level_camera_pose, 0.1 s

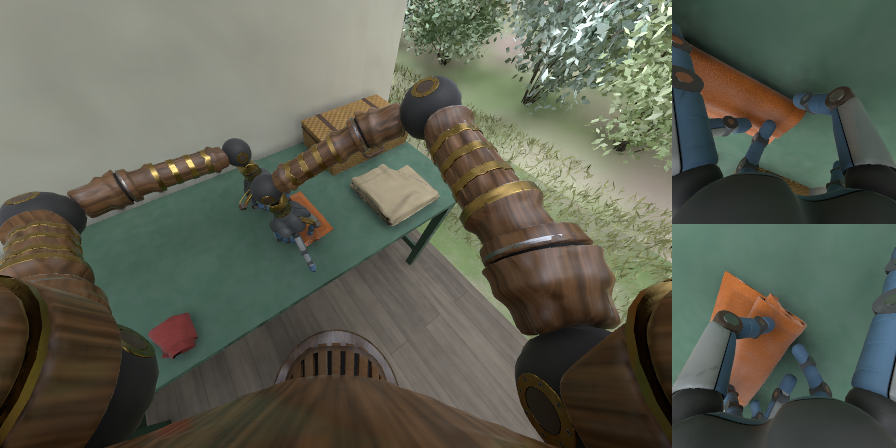R -127 718 425, 19 98 8, -91 20 -37, 44, tips 0 -32 179, 146 0 158, 0 32 179, -145 0 158. L -242 718 573, 19 98 7, -90 21 -38, 44, tips 0 32 179, 143 0 160, 0 -32 179, -146 0 158. Base. Head 0 56. Camera 1553, 0 83 55, 100 0 0
R468679356519598508409520463044t500500500i500500500m500500500r500500500 L440680393519598507410521462044t500500500i500500500m500500500r500500500 B500500500 E500500

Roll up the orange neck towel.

R468682356519598508409520463044 L439682393519598508410521462044i504500496r499500500
